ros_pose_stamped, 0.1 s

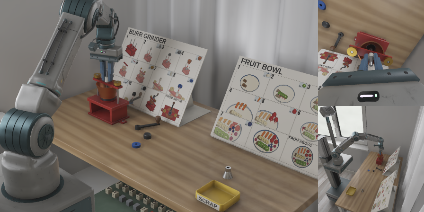R 598 324 159, 0 0 -100, -41 91 0, 16. Camera -545 -1069 858, 65 64 -41, 70 -71 1
pose: {position: {x: 0.5981, y: 0.3243, z: 0.1592}, orientation: {x: -0.208, y: 0.978, z: 0.001, w: 0.002}}
gripper: {position: 0.0158}

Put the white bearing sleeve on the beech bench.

pose: {position: {x: 0.5975, y: 0.3238, z: 0.1660}, orientation: {x: -0.208, y: 0.978, z: 0.002, w: 0.002}}
gripper: {position: 0.0097}
